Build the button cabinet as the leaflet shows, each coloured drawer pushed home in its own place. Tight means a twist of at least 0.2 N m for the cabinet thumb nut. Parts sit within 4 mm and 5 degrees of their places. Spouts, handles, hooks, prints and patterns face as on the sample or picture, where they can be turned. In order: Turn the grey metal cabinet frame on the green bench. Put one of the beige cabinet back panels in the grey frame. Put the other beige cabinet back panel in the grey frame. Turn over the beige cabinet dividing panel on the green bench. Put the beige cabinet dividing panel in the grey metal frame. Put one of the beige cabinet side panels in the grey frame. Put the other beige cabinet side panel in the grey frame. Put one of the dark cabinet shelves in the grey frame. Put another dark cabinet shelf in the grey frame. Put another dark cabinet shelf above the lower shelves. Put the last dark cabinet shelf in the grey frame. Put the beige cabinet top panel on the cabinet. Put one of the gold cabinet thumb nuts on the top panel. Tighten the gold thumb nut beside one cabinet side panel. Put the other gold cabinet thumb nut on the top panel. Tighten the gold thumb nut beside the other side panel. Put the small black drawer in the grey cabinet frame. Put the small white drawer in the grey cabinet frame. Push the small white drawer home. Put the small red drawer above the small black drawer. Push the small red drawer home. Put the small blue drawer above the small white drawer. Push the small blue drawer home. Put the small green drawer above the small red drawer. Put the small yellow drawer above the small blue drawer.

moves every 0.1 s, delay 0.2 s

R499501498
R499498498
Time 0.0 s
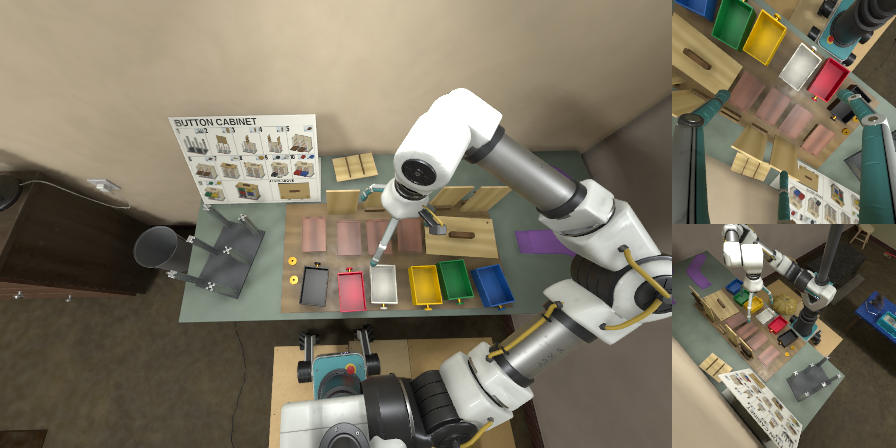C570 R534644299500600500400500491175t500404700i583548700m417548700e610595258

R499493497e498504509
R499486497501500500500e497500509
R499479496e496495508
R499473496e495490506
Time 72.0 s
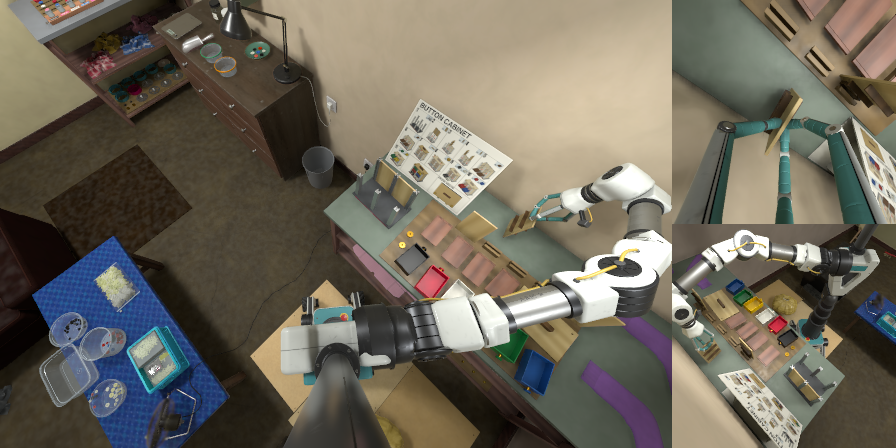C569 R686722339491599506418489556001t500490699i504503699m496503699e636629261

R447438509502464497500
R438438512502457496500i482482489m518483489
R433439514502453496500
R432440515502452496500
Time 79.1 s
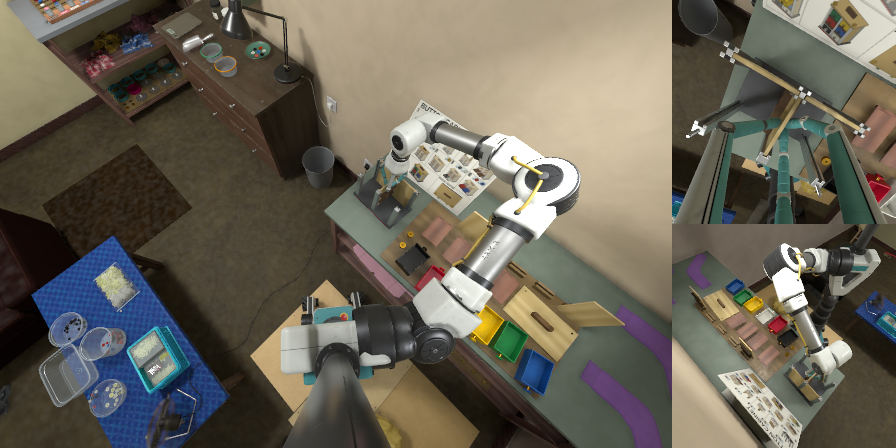C569 R553721373501600502566501425002t500489699i504502699m495502699e603612306

Rt500506498i497495498m503495498
Rt500499500i501500500m499500500
Rt500499500i501500500m499500500
Rt500499500i502501500m498501500
Rt500499500i502501500m498501500
Rt500495500i506503500m494503500
Rt500489500i512507500m488507500
Rt500491500
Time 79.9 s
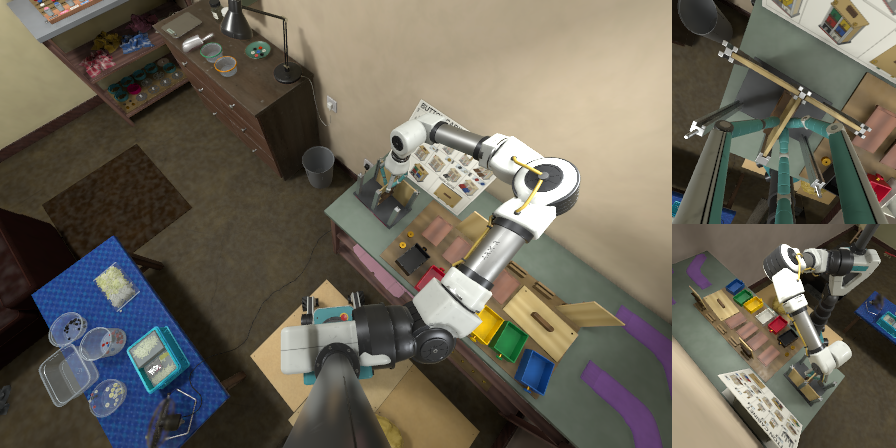C569 R553722372501600501566500425007t500486700i507504699m493504699e602612306

Rt500497500i507504500
hold
R499499499t500502500
hold
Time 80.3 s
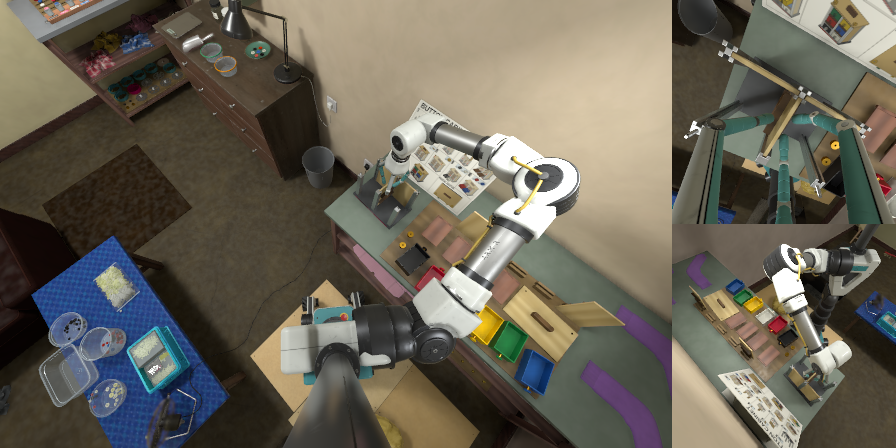C569 R553722372501600501566500425031t500476700i518511699m482510699e603612306

hold
hold
R498493499
R499484498
R504467498500499500500
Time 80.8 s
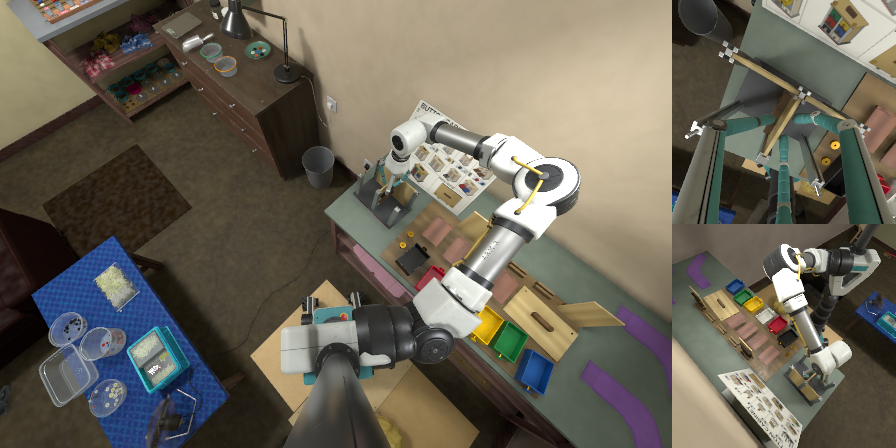C569 R553721372501600501566500425031t500478700i519511699m481511699e603612306

R513454496500497500500
R531452491500489500500e528500473
R549459482499480500500
R563472475498471501500
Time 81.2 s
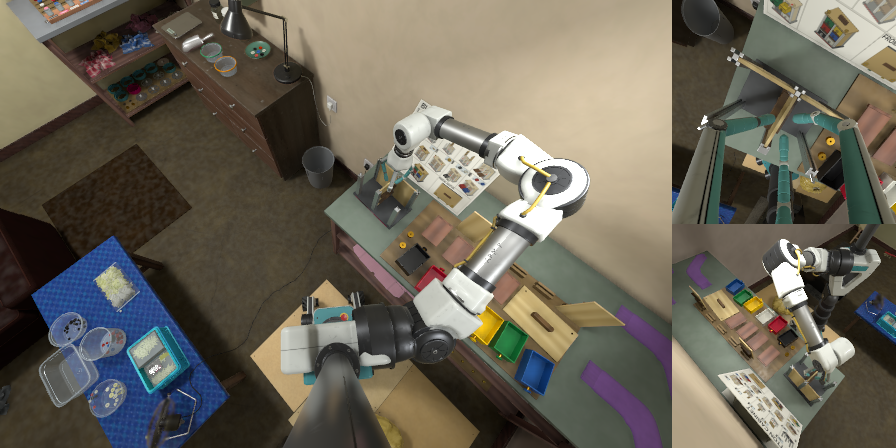C569 R554713372501600501566501425031t500478700i519511699m481511699e604609303

R571482470498466501500
R574491467498463501500
R574496466499461500500
R574502465499459500500
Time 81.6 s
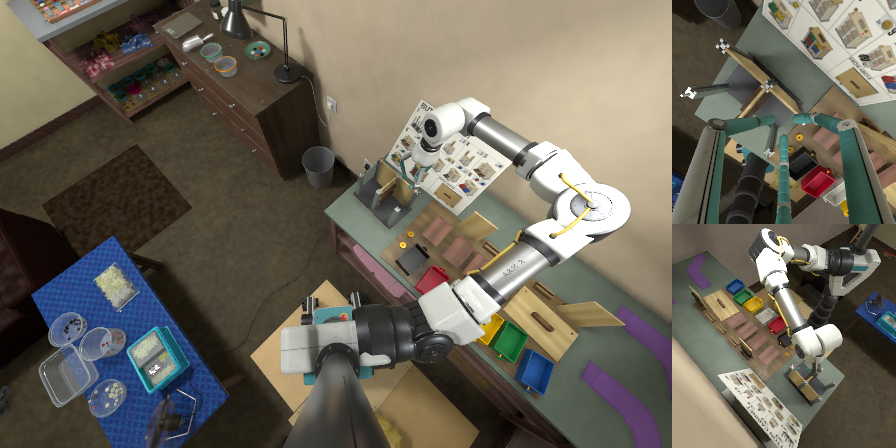C569 R572702366499600501584501445031t500478700i519511699m481511699e618612290

R573505465499458501500e538551456
R573509465499457501500e533555458
R573512466499457501500e528560460
R572515465499456501500
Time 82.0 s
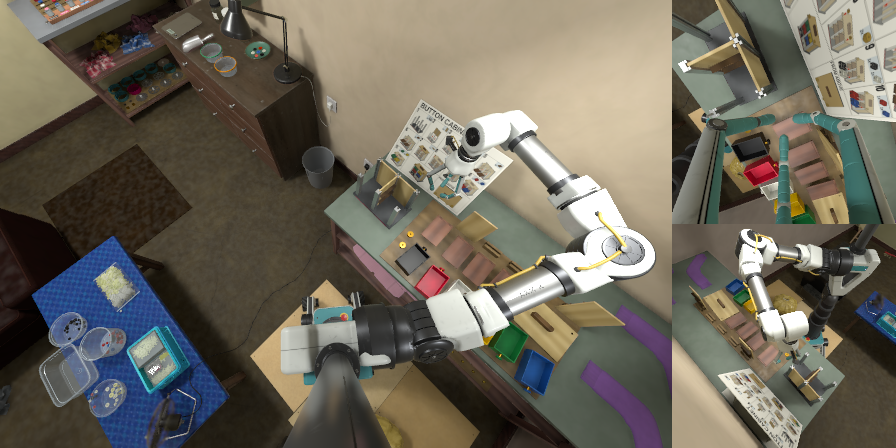C569 R596701356498600500599502486031t500478700i519511699m481511699e632625273

R571516465499456501500
R569516466499456501500
R565516467499459501500
R551518473499467501500
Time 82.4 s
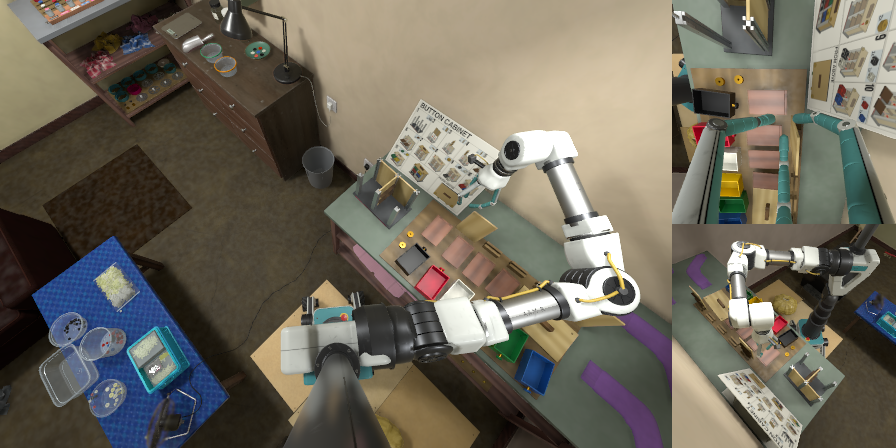C569 R619705346496600498594504533031t500478700i519511699m481511699e641646259

R536520479499477500500
R519517487499486500500
R508513492499493499500
hold
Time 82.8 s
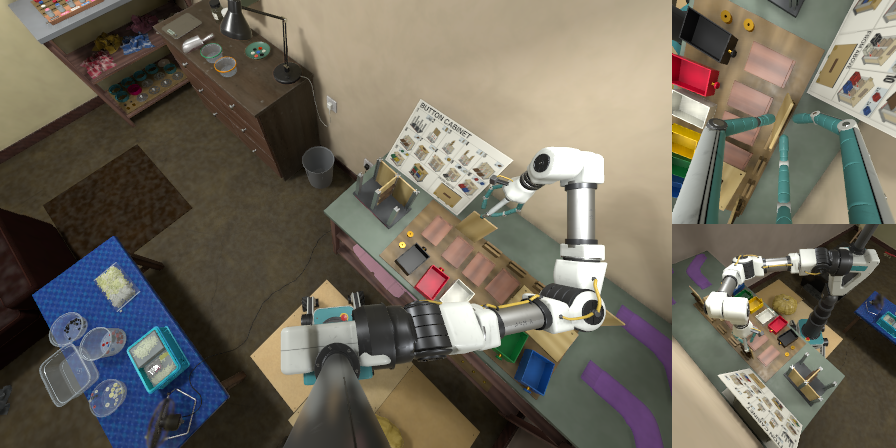C569 R637710338495600497575506566031t500478700i519511699m481511699e641666253

hold
hold
hold
hold
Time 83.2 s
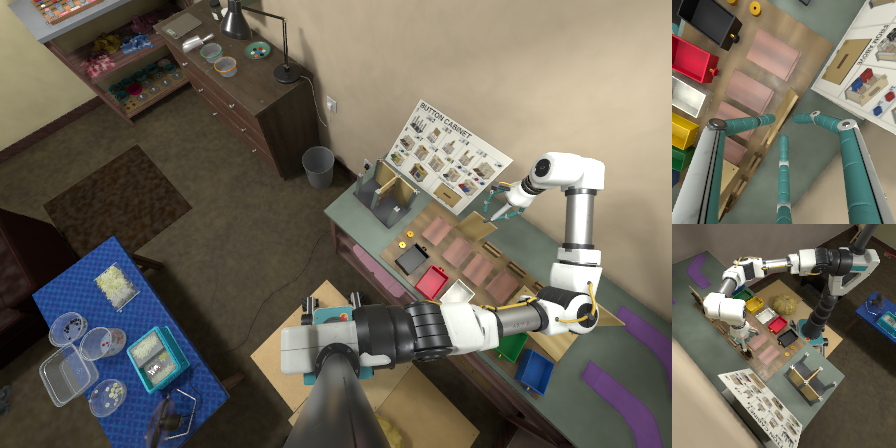C569 R640714336496600496571506570031t500478700i519511699m481511699e641668252

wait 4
R498506497t500505500i496498500m504498500e501493500
R497512496
R497519495t500505500i496498500m504498500
R497521495t500505500i496498500m504498500
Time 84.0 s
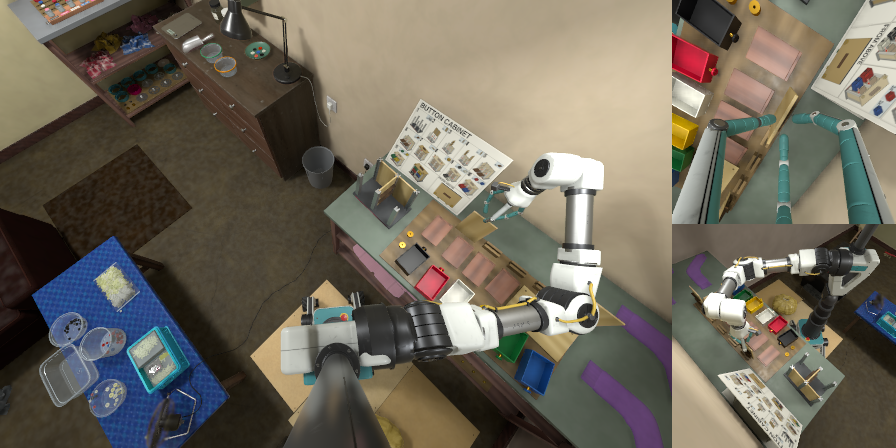C569 R640714336496600496571506570026t500481700i517510699m483510699e641668252

R497518496t500505500i496498500m504498500
R497513496t500505500i496498500m504498500
R498507497t500505500i496498500m504498500
Rt500505500i496497500m503498500
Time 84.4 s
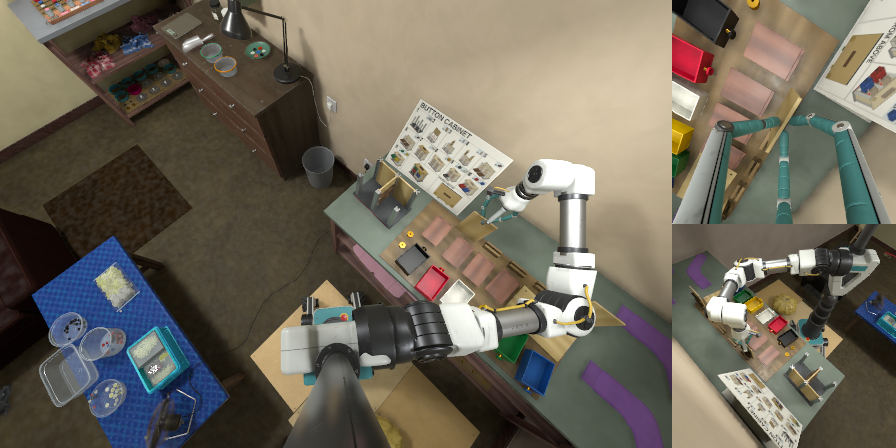C569 R639720335496600496571506570014t500488700i512507699m488507699e641671250

Rt500501500i496497500m503497500
Rt500500499i501500500m504497500
Rm504497500
Rm504496500
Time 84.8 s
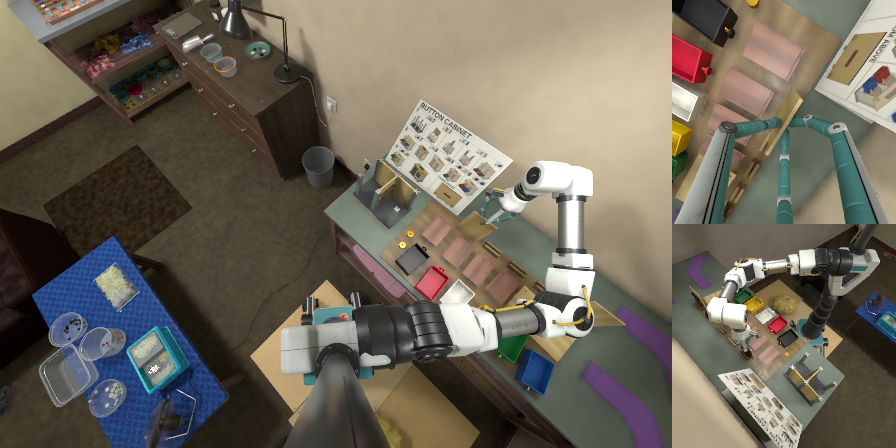C569 R639721335496600496571506570008t500489700i509506700m491506700e641672250

Rt500501500m505496500
Rt500507498i491494497m508494496
Rt500515494i482489492m516489491
Rt500520492i477486489m522485487
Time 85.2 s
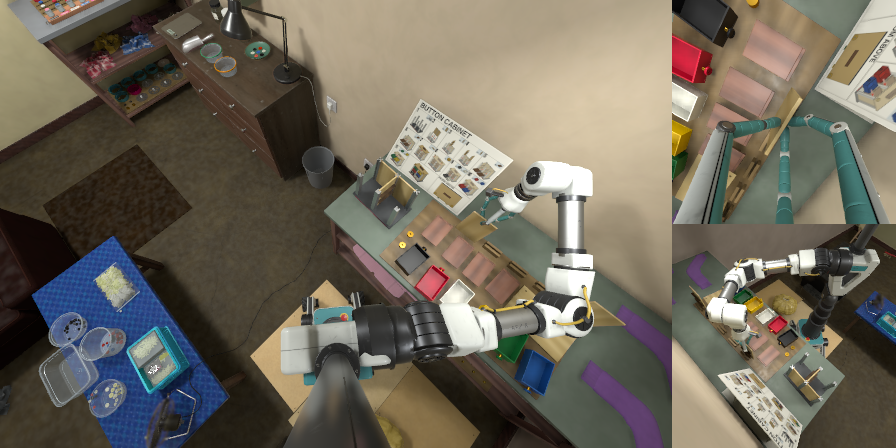C569 R639721335496600496571506570007t500488700i510506700m496504701e641672250

Rm520486488
Ri479487490
Rm520485489
hold
R498499498
R498492498
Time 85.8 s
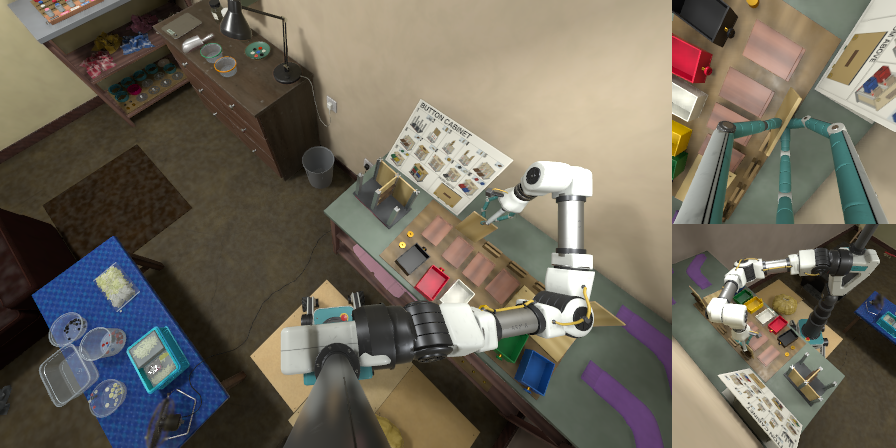C569 R639722335496600496571506570001t500491699i506504698m498504699e641672250

R497482498
R492466501500504500500
R484453504500510500500
R469445512500522499500
R454444518499534498500
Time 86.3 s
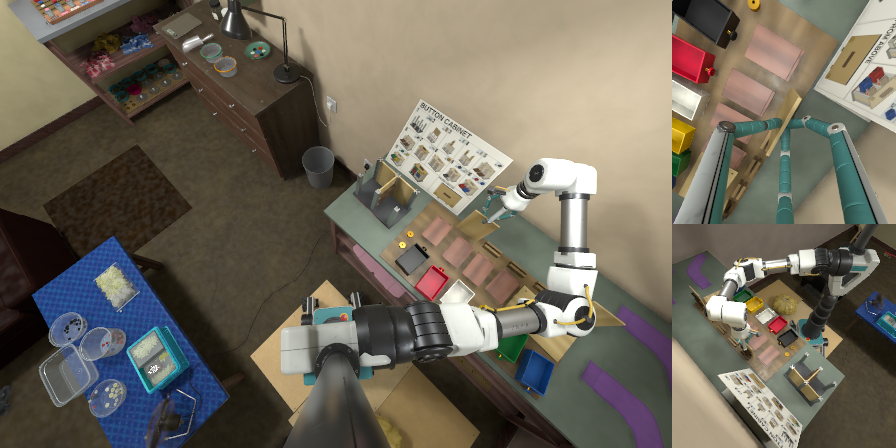C569 R639717335496600496572506570001t500491699i506504698m498504699e641670251

R444444523499542498500
R438445526500545498500
R436446527500546498500
R435449529501545498500e475426535
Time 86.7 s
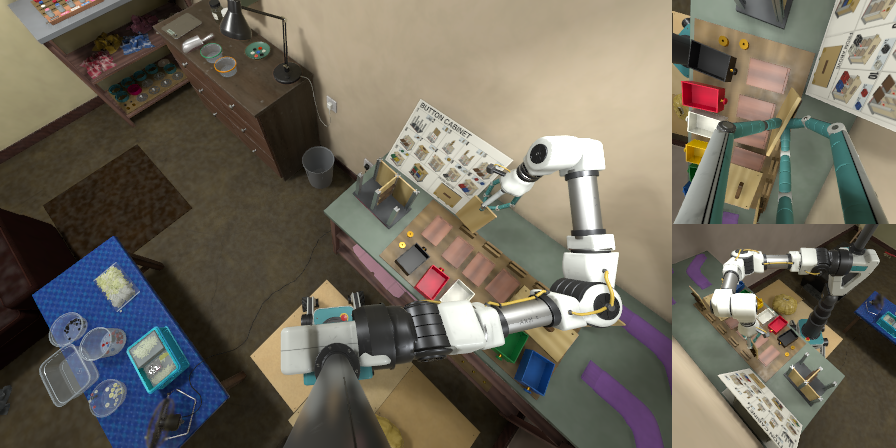C569 R627700341497600496589504545001t500490699i506504698m498504699e641651257

R433452531501543499500e469433540
R432456534501540499500e465441541
R430461536501536499500
R429467538501533499500
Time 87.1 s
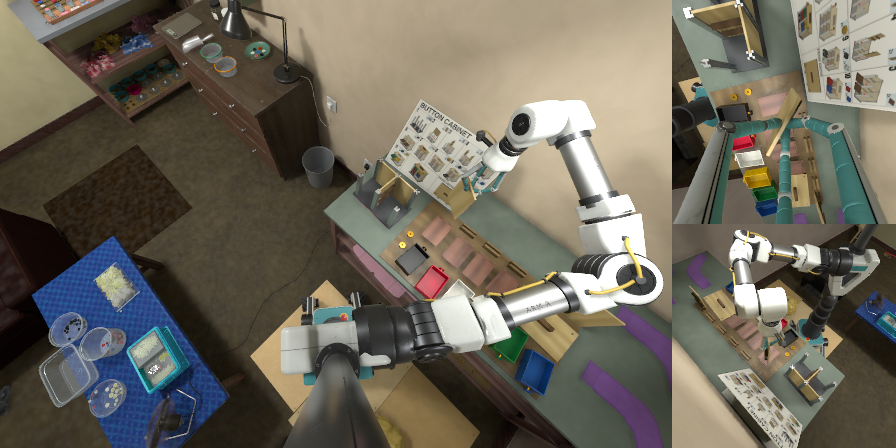C569 R608683350499600498600501497001t500491699i506504698m498504699e634626267

R427473541501529500500
R426479542501526500500
R425485542501523500500
R424492542501521500500e444484551
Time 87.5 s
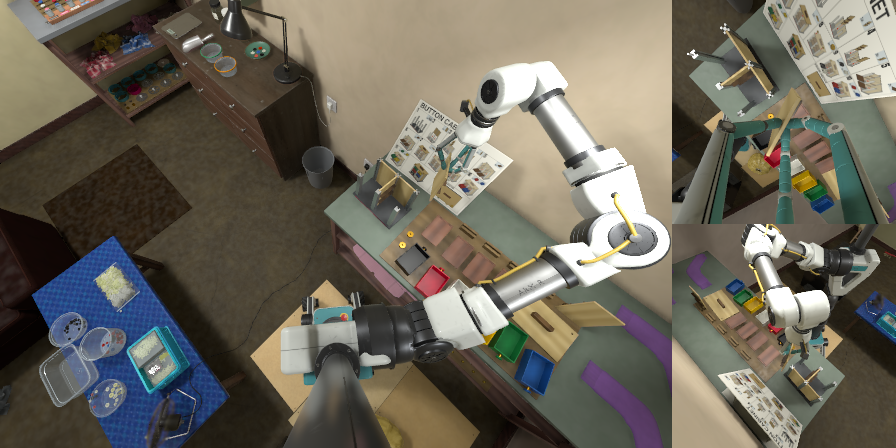C569 R587671363500600498592499460001t500491699i506504698m498504699e620607280

R423500541502519500500e446496553
R424507539502517500500e449507553
R432511534501514500500e456515549
R441512529501512500500e464524545
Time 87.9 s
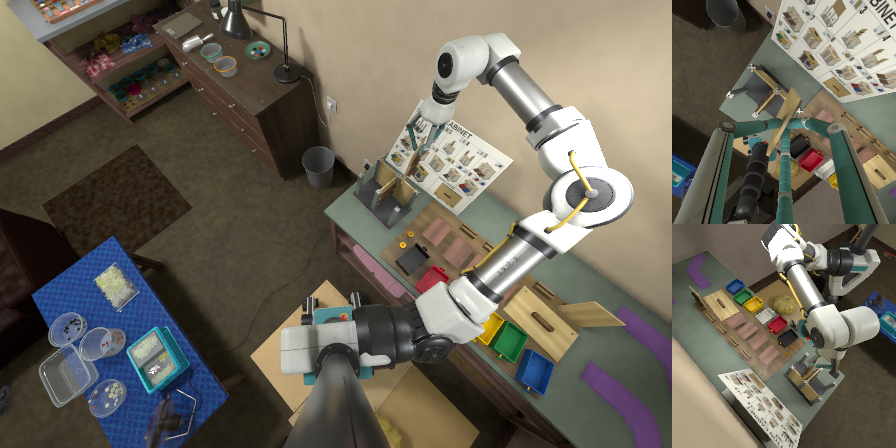C569 R564668376500600499579499439001t500491699i506504698m498504699e602599295

R449513524501510500500e475538544
R459517519501508500500e485548540
R469523514501506501500e492548534
R481522508e498539523
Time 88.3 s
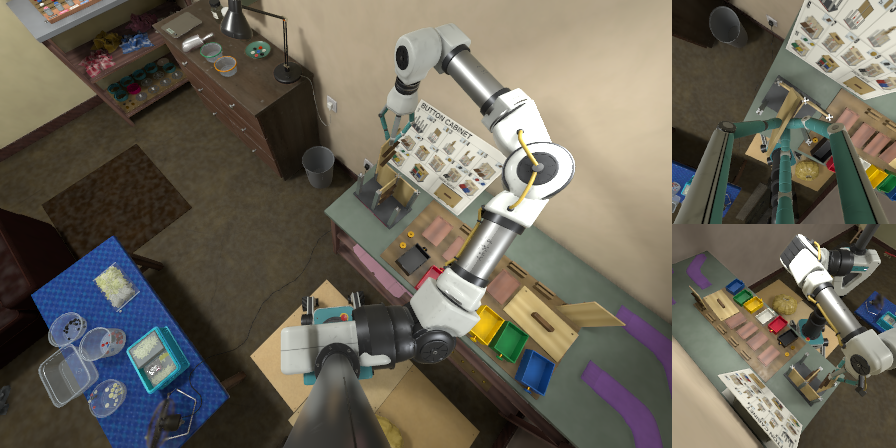C569 R544671387501600499570499429001t500491699i506504698m498504699e589603309

R490516503
R495509500501501500500
hold
hold
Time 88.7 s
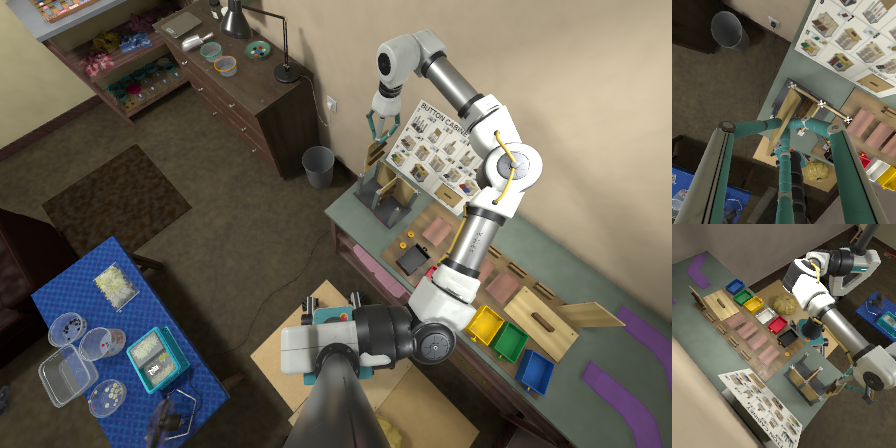C570 R537677391500600500566500425001t500491699i506504698m498504699e587615317

hold
hold
hold
hold
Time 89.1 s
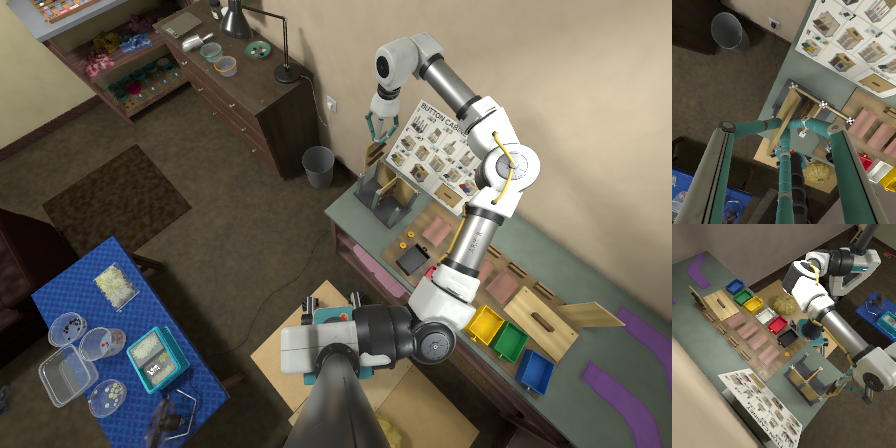C569 R536679391500600500566500425001t500491699i506504698m498504699e587615318

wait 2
R499502498500502500500
R498504497500504501500m521485488
R498505497501505501500
R499504497501505501500
hold
R499501498
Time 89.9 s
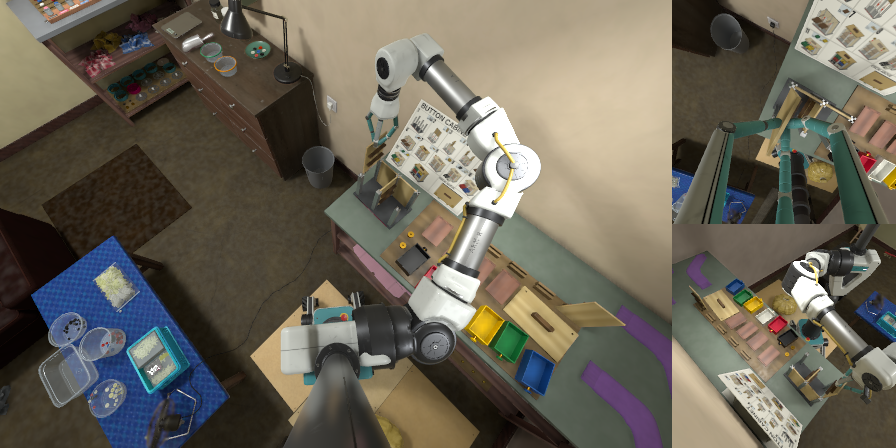C569 R536680391500600501563501423001t500491699i506504698m498504699e588616317

hold
hold
hold
hold
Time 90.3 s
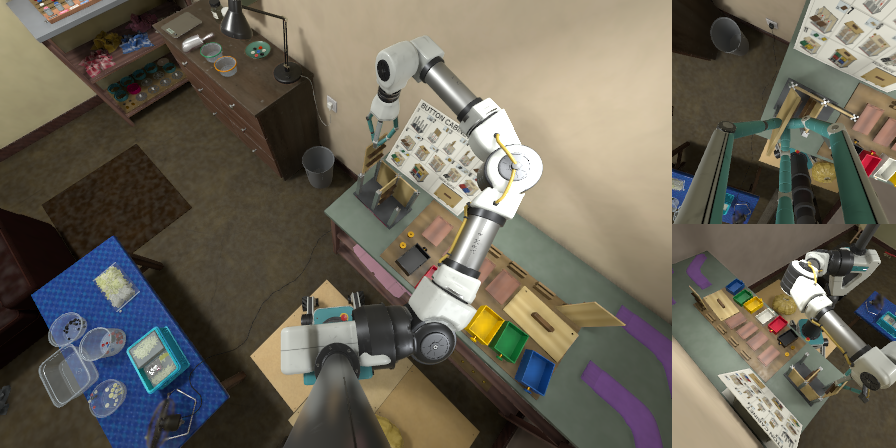C569 R536680391499600501561501421001t500491699i506504698m498504699e589616317

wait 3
R499502498
R499504498500501500500
R499506498
R499506498
R499505498
R499505498
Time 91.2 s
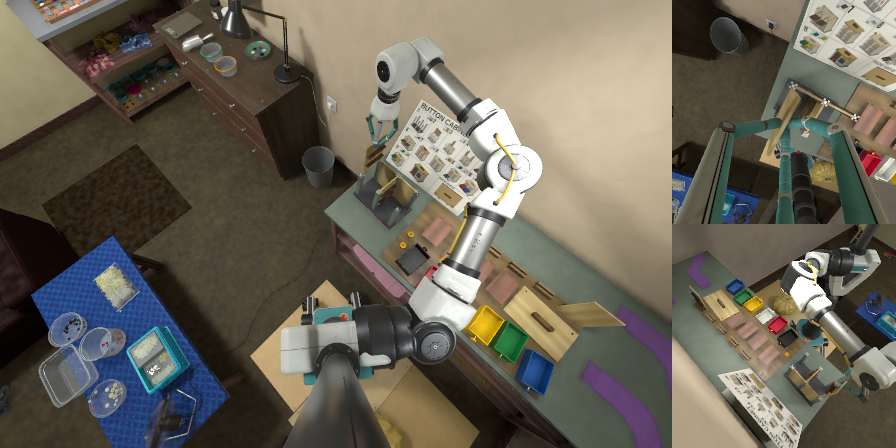C569 R536681391499600501561501421001t500491699i506504698m498504699e589616317

R499505498
hold
R498503499
hold
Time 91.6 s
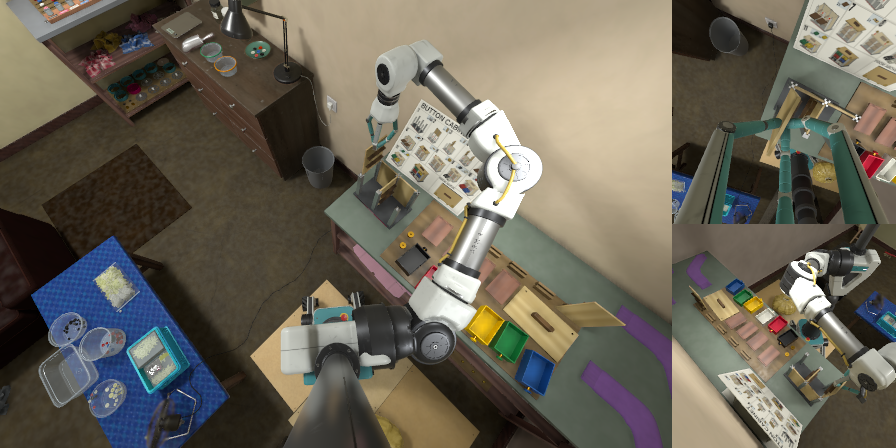C569 R536683391499600501560501420001t500491699i506504698m498504699e589617317

hold
R499500498
hold
hold
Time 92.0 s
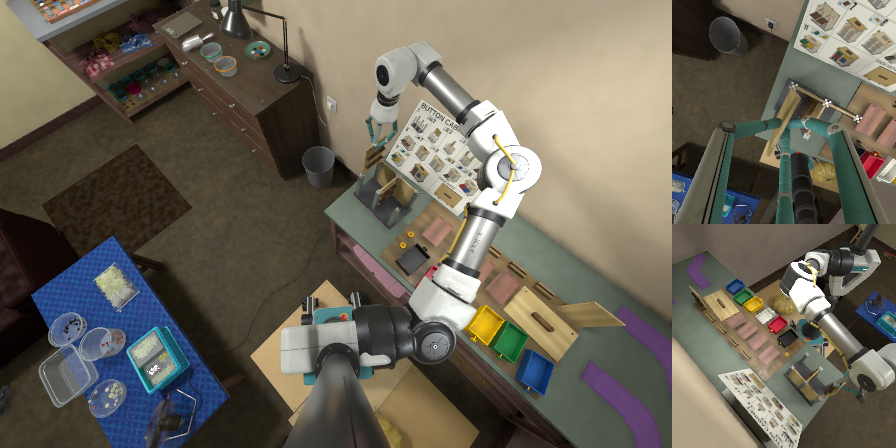C569 R536684391499600501561501420001t500490699i506504698m498504699e589617317

hold
R499506498
R499513498
R499521498
R499528498
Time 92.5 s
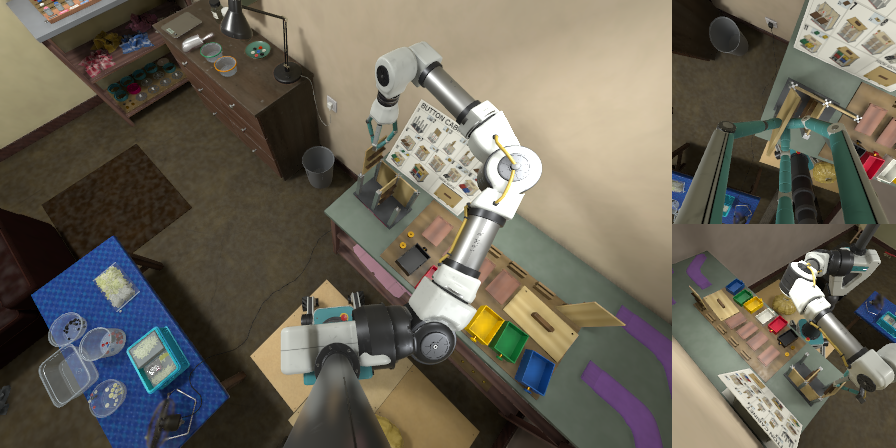C569 R536684391499600501561501420001t500490699i506504698m498504699e589617317

R499538498501500500500e507522506
R499547498e506521506
R499555499e504520506
R499558499e501521508
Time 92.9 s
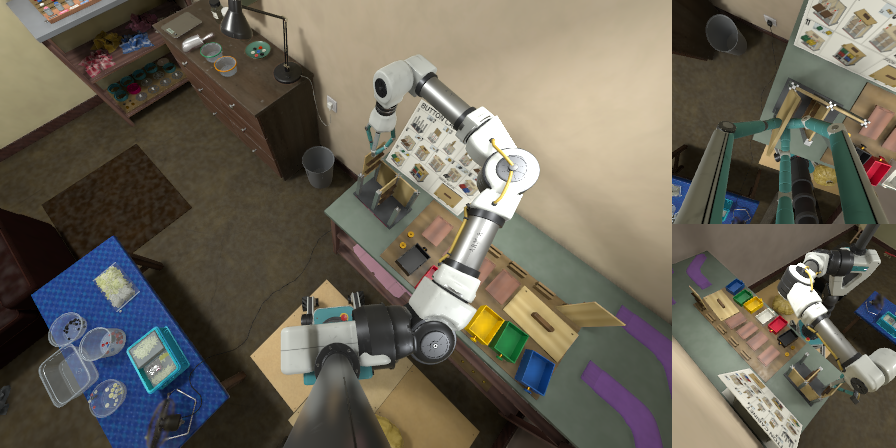C569 R536694391499600501561501420001t500490699i506504698m498504699e591620318

R499556498e502524508
R499550498
R500538498
R499526498
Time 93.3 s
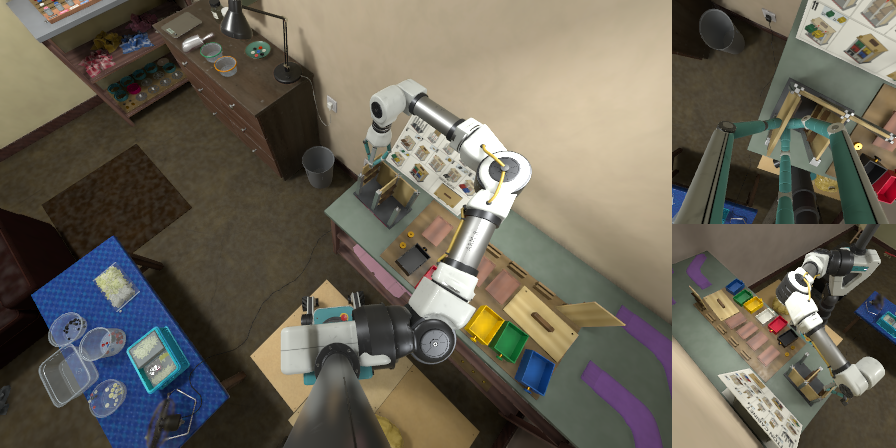C569 R536712391499600501561501420001t500490699i506504698m498504699e592625320

R499517498
R499511498
R499507498
hold
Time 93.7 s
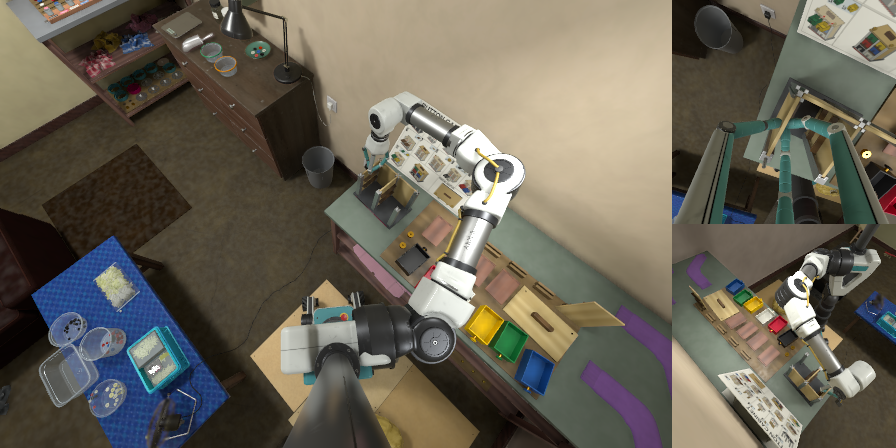C569 R536721391499600502561502420001t500490699i506504698m498504699e592629321

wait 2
Rt500509497i489494496m510492495
Rt500499500i500500501m500500501
Ri501500500m499500500
Rt500499500i501500500m499501500
Rt500499500i501501499m499501499
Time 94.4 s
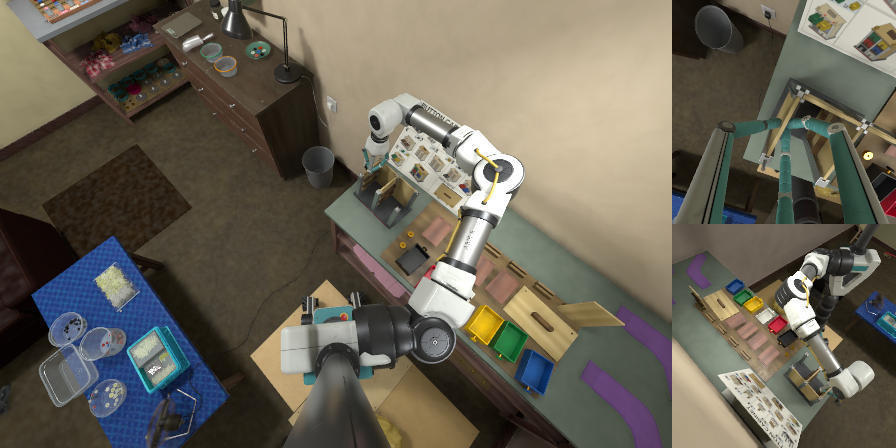C569 R536721391499600502560502420003t500489699i506504699m497505699e592630321

Rt500498499i502501499m498501499
Rt500491500i508504500m488505500
Rt500489501i510505501m485506501
Rt500494501m489504501
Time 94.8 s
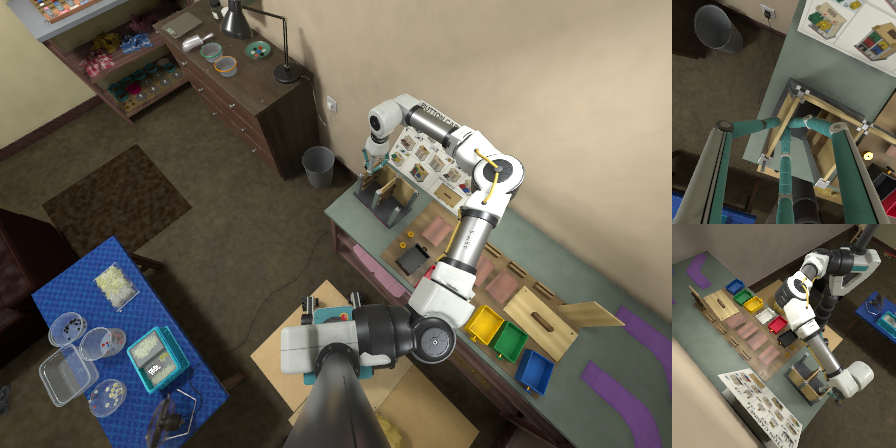C569 R536722391499600502561502420007t500487699i508505698m495506699e592630321

hold
hold
Ri501501500m499500500
R499499499
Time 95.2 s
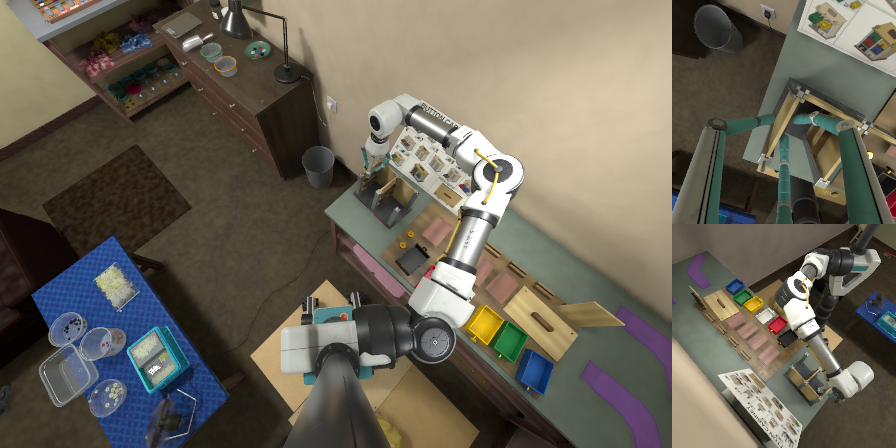C569 R536722391499600502561502420031t500478700i518511699m481511700e592630321

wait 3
R498492498
R500482497
R506467493500502500500
R516455488500504500500
